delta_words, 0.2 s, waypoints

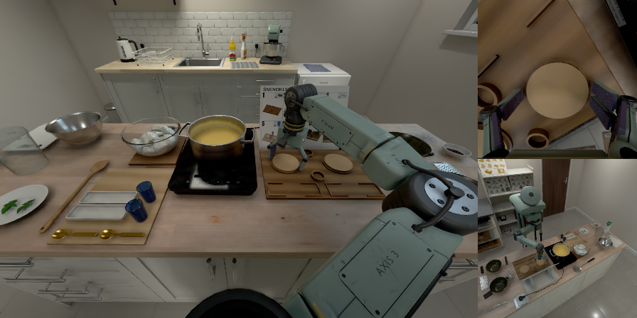R 178 433 500, 0 100 1, -77 0 63, 111. Base. Head 0 40. Camera 457, 0 64 76, 100 0 0

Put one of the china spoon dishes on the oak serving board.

R up 8 near 2 B500500500
